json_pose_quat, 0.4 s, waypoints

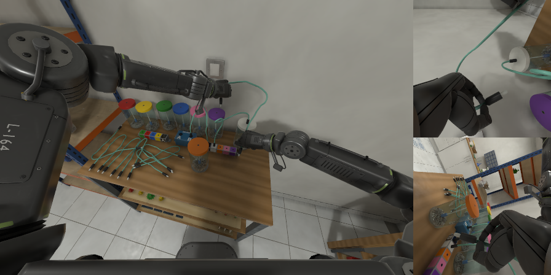R 489 -146 217, 52 17 -84, 16 94 29, 0, tips 15 31 91, 16 45 92, 6 38 52, -9 37 47, -19 36 43. L 656 -66 349, 78 -3 -62, -2 100 -7, 0, tips 15 -30 90, 16 -44 92, 6 -38 53, -8 -36 47, -18 -35 42. Base. Head 0 49. Camera 133 -2 673, 66 0 -75, 0 -100 0
{"right": {"position": [0.489, -0.146, 0.217], "rotation": [0.257, 0.114, 0.952, 0.121], "gripper": 0.000, "thumb": [0.015, 0.031, 0.091], "index": [0.016, 0.045, 0.092], "middle": [0.006, 0.038, 0.052], "ring": [-0.009, 0.037, 0.047], "little": [-0.019, 0.036, 0.043]}, "left": {"position": [0.656, -0.066, 0.349], "rotation": [0.435, -0.022, 0.900, -0.026], "gripper": 0.000, "thumb": [0.015, -0.030, 0.090], "index": [0.016, -0.044, 0.092], "middle": [0.006, -0.038, 0.053], "ring": [-0.008, -0.036, 0.047], "little": [-0.018, -0.035, 0.042]}, "base": [0.000, 0.000, 0.000], "head": [-0.001, 0.849]}

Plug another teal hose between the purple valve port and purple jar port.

{"right": {"position": [0.559, -0.152, 0.147], "rotation": [0.445, 0.071, 0.887, 0.097], "thumb": [0.020, 0.059, 0.067], "index": [0.023, 0.018, 0.065], "middle": [0.006, 0.038, 0.051], "ring": [-0.009, 0.036, 0.047]}, "left": {"position": [0.728, -0.064, 0.302], "rotation": [0.512, -0.033, 0.856, 0.054], "thumb": [0.019, -0.054, 0.073], "index": [0.022, -0.022, 0.073], "middle": [0.006, -0.038, 0.052], "ring": [-0.009, -0.036, 0.047], "little": [-0.018, -0.035, 0.043]}, "head": [0.001, 0.848]}
